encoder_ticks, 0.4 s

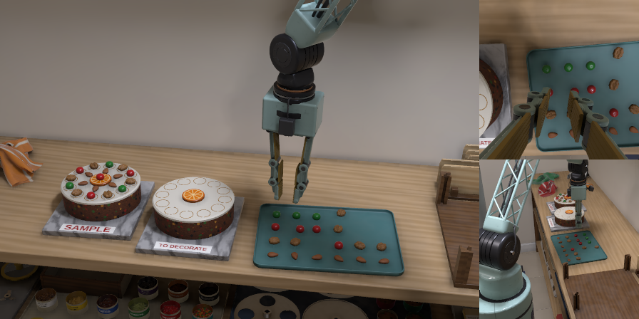R joints -51 37 110 1 31 60, 484 564 110, 0 2 -100, -18 -98 -2, 32. Torso joints 157. Camera -780 504 883, 87 12 -48, 13 -99 0
1469,2474,3305,2060,2402,2735,32,157

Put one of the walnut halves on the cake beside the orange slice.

1526,2457,3406,2053,2325,2708,32,157
